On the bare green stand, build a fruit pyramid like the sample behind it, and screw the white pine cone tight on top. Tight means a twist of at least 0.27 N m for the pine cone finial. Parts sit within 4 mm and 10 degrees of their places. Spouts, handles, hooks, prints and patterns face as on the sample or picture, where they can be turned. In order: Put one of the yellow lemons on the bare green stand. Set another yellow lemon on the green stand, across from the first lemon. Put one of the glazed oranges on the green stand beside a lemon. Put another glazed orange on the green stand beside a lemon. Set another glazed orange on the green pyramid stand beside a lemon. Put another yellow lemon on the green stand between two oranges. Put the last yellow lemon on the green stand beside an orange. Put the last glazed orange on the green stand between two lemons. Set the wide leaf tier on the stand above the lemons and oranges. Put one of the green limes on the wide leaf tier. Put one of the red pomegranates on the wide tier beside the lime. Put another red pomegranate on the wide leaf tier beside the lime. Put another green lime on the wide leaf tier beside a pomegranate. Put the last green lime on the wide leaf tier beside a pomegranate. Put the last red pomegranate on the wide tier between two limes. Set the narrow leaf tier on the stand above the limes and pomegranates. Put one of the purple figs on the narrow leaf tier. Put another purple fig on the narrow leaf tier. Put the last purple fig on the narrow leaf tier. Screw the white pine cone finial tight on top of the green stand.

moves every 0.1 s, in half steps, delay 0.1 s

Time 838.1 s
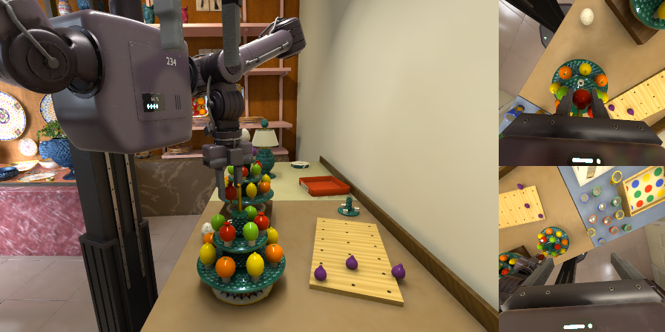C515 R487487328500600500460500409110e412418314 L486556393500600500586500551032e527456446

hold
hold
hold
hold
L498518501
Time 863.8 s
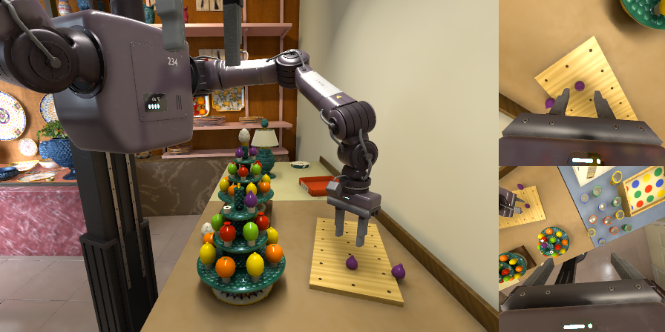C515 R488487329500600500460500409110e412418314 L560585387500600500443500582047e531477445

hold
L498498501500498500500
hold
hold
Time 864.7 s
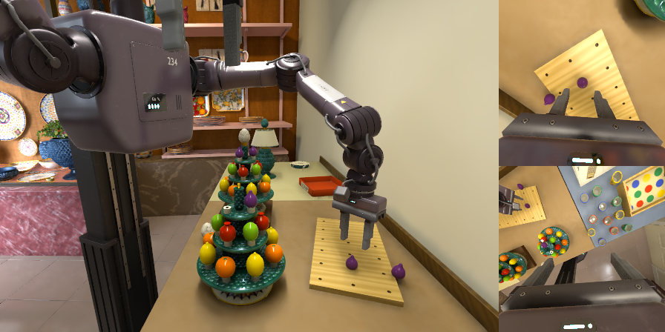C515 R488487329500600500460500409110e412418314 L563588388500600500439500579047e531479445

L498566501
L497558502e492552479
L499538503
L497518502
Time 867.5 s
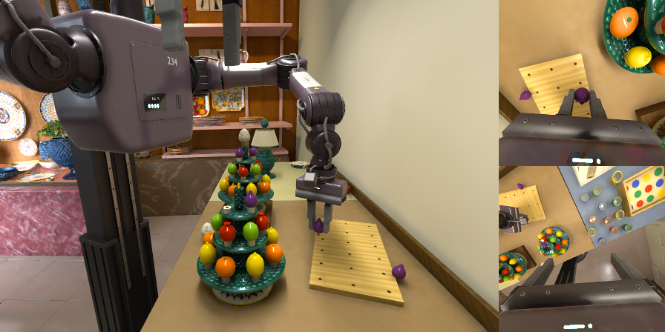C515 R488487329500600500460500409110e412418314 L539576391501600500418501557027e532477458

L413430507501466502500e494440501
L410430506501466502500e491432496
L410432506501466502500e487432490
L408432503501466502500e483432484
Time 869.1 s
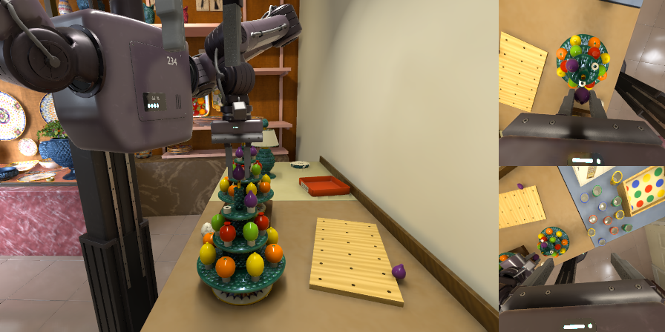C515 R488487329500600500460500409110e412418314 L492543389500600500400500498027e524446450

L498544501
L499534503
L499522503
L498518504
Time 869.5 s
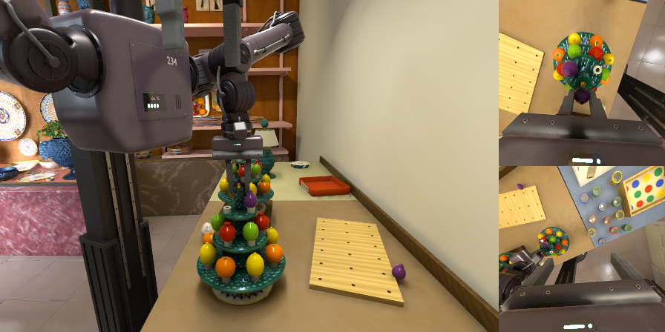C515 R488487328500600500460500409110e412418314 L492552389500600500400500498027e526452447

L497516502
L498510501
hold
hold
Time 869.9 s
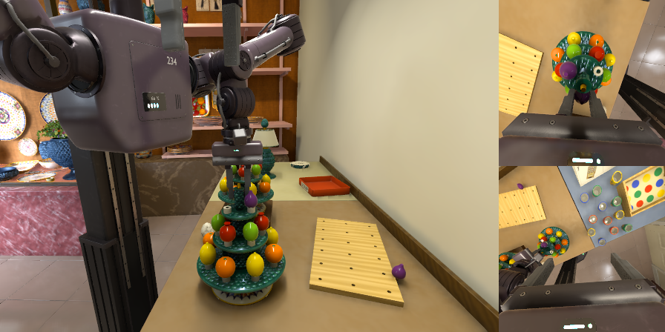C515 R487487329500600500460500409110e412418314 L492554389500600500400500498027e526454446

hold
L498502504500500500511
hold
hold
hold
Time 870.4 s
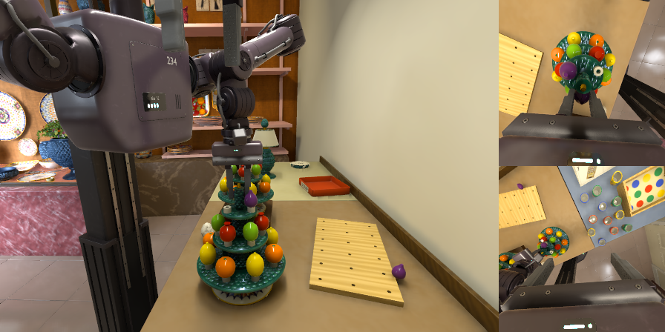C515 R488487329500600500460500409110e412418314 L492554389500600500400500498027e526454446

hold
hold
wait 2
L499474503
L504450502e493470523
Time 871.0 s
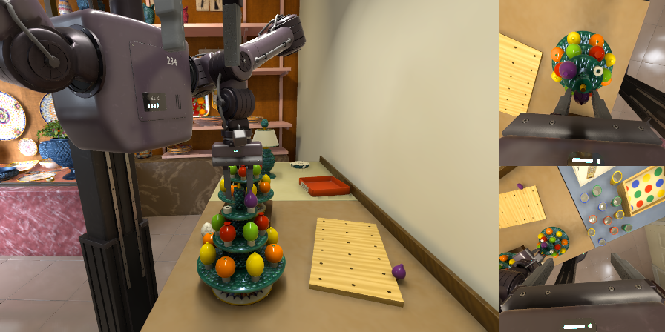C515 R488487329500600500460500409110e412418314 L492555389500600500400500498038e526454446

L528444507496498500500e492468547
L556452510491498501500
L582470511488498500500
L600492509488496500500
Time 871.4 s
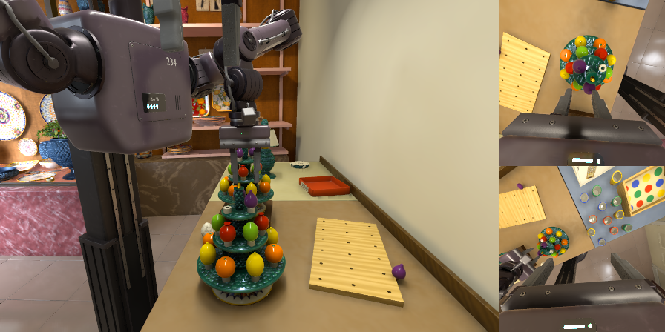C515 R487487328500600500460500409110e412418314 L498544390500600497400500497038e525448456

L605510503490496499500e507518550
L604524497489498497509e506520536
L596534492487498498500e508528525
L593542490487496498500e511534514
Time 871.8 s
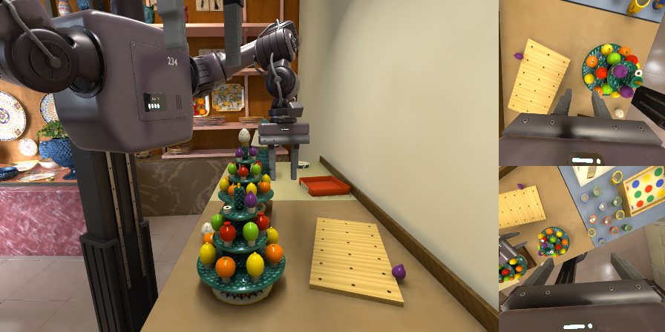C515 R488487329500600500460500409110e412418314 L521546390500599488400500495038e526452468

L590548487487496498500e513536502
L589554485487498498500
L586556483488498496500
L585560481488496496500
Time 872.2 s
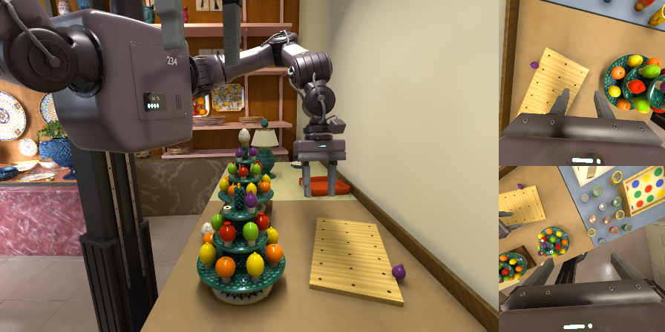C515 R488487329500600500460500409110e412418314 L542556387501598479400499493047e529460470

L581560479487496498500
L581562479487496498500e511546468
L581562479487498498500e508544460
L581560479487498498500
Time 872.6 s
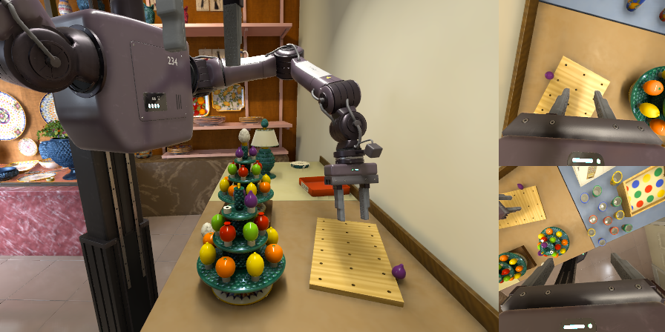C515 R488487329500600500460500409110e412418314 L561570383503596471401500490047e531470465

L582554480487498498500
L580548481489496497500
L567532487491496496500
L549514491492498498500
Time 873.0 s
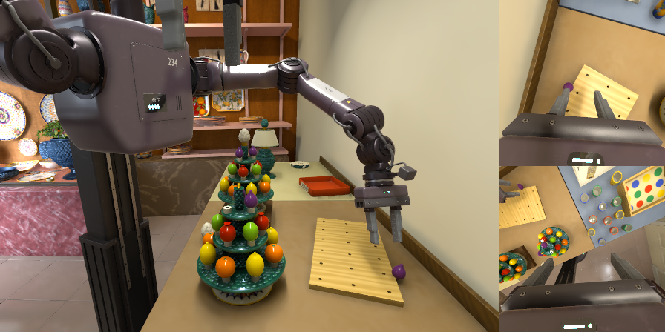C515 R488487329500600500460500409110e412418314 L580583379504593463401500488047e532481456

L523502495
hold
L496498500
hold
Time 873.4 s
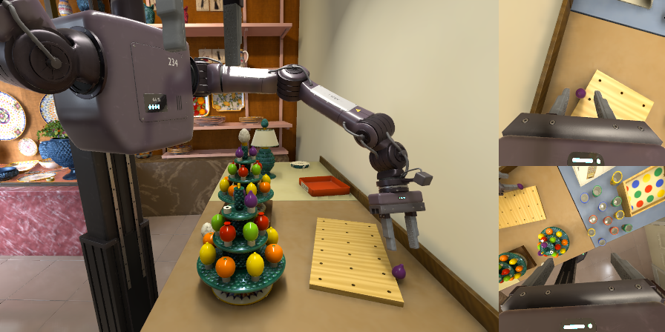C515 R488487329500600500460500409110e412418314 L587585378505591460401500488047e532485452

hold
hold
L496500500
L496500500
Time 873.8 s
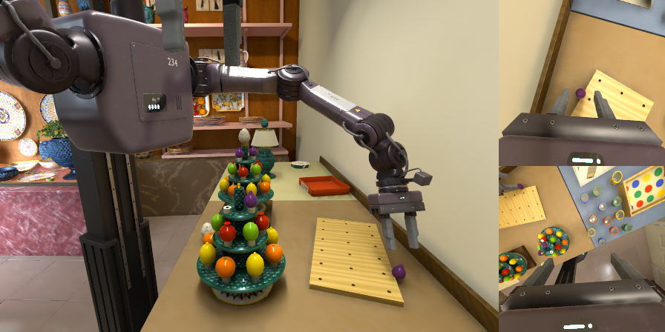C515 R488487329500600500460500409110e412418314 L587585378505591460401500487047e532485452

hold
hold
L497516502
L497538502
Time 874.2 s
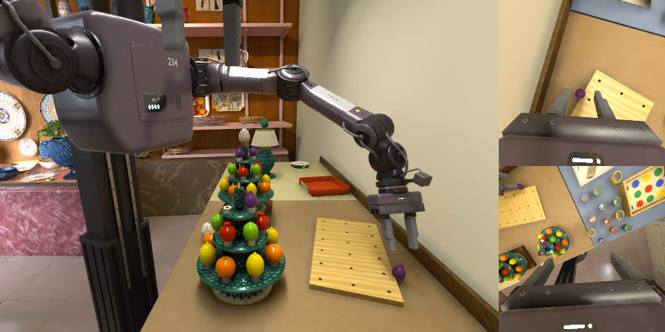C515 R488487329500600500460500409110e412418314 L587585378505591460401500487047e532486452

L497558502
L498564501
L498556501
L498538501
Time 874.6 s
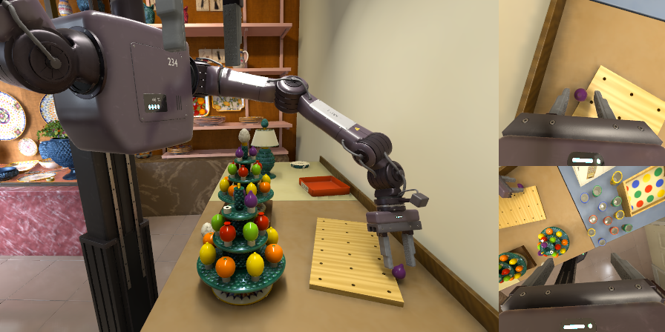C515 R488487329500600500460500409110e412418314 L587599378505591460401500487047e530494448

L497518502
hold
hold
L497496502500500500460
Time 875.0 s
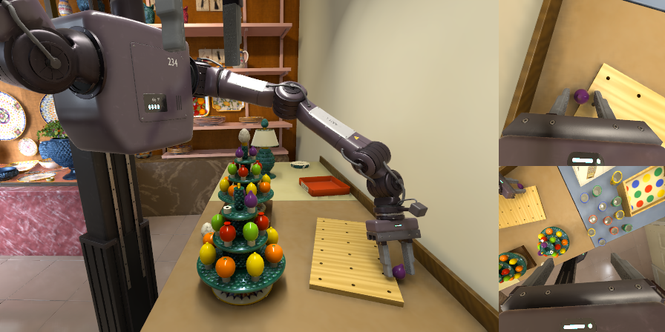C515 R488487329500600500460500409110e412418314 L587602378505591460401500487047e528499445

L497496502500500500460
L497498502500500500460
hold
hold
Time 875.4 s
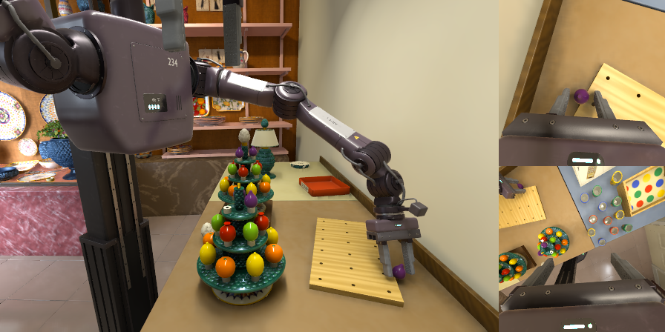C515 R488487329500600500460500409110e412418314 L587602378505591460401500487043e528498445

L497498502499500498465
hold
L497498502500500500500
hold
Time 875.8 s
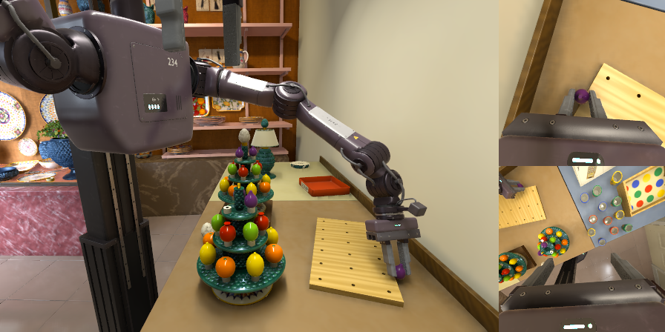C515 R488487329500600500460500409110e412418314 L587602378505591459401500487026e529498445

hold
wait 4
L495496503
hold
hold
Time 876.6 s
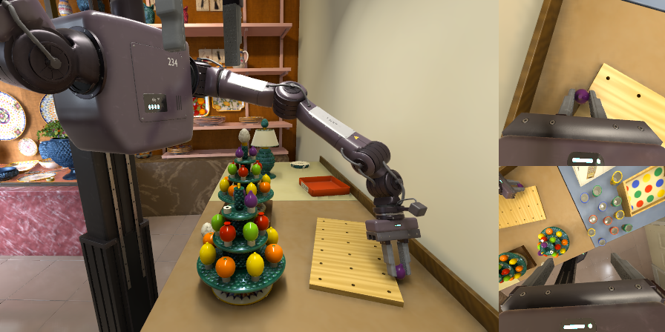C515 R488487329500600500460500409110e412418314 L587602378505591460401500487026e529498445

hold
L495474503
L488452500500502500500e510462513
L459442490500512500500
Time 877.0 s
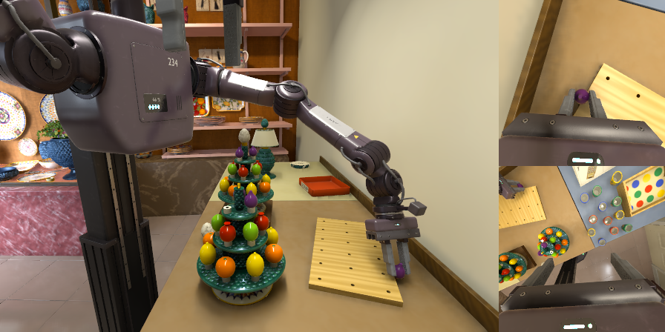C515 R488487329500600500460500409110e412418314 L587601378505591460401500487026e529497447

L425444478500522500500
L412440475500528500500
L411436477501528502500
L411434482501528502500
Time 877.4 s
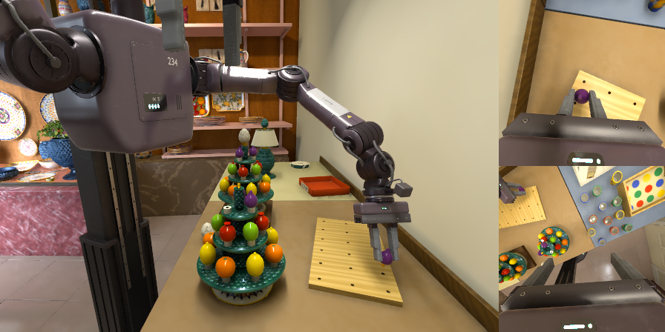C515 R488487329500600500460500409110e412418314 L574588374500591459400501501026e532484454

L413432485500528500500e499446514
L414430490500528500500e496444509
L413430492501528502500
L415432496501530502500
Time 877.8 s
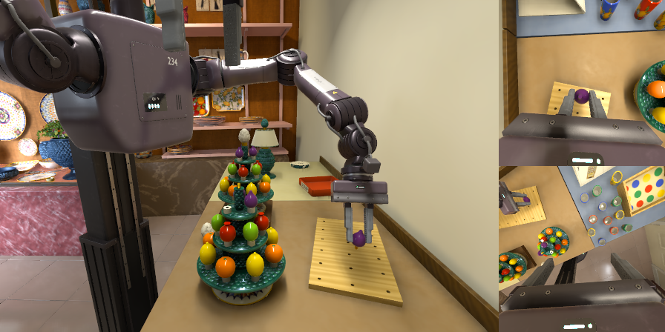C515 R488487329500600500460500409110e412418314 L555573370492591460403501522026e532472459

L416430497498530501500
L415430498498528501500
L414430501501528502500e489456505
L413432504501528502500e487454501
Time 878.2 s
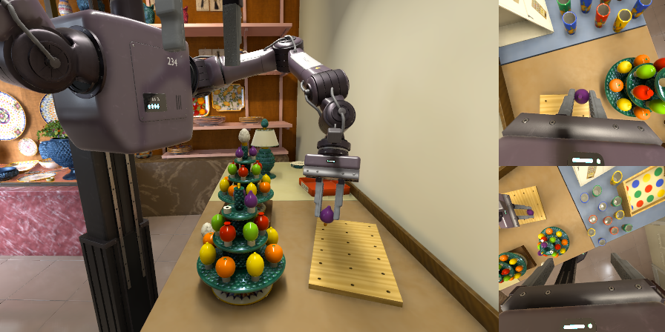C515 R488487329500600500460500409110e412418314 L536558369483591463410501543026e530462463

L413434507500528500500
L409436509500530500500
L409440512501530502500
L403450515501530502500e488468500
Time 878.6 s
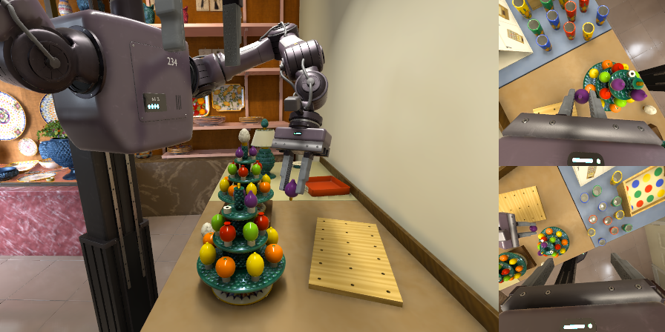C515 R488487329500600500460500409110e412418314 L517543370475591468421501562026e527453465

L401462519500530500500e489472497
L400486521500528500500e495486491
L405512521500528500500e501500483
L428530516498522501500e504508476
